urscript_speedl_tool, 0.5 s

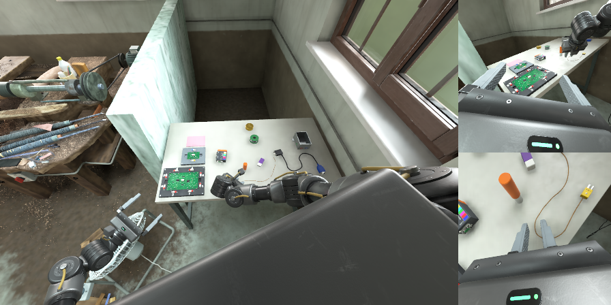R 54 817 406, 41 77 49, 76 0 -64, 24. L -323 693 233, 58 7 81, 74 38 -56, 110. Base. Camera 852, 0 81 59, 100 0 0

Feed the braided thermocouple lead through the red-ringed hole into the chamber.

speedl(in_tool([0.165, 0.079, 0.085, 0.26, 0.00, -0.31]), a=5) # right
rq_move(199) # right
speedl(in_tool([0.000, 0.000, 0.000, 0.00, 0.00, 0.00]), a=5) # left
rq_move(0) # left
set_base([0.000, 0.000, 0.000])
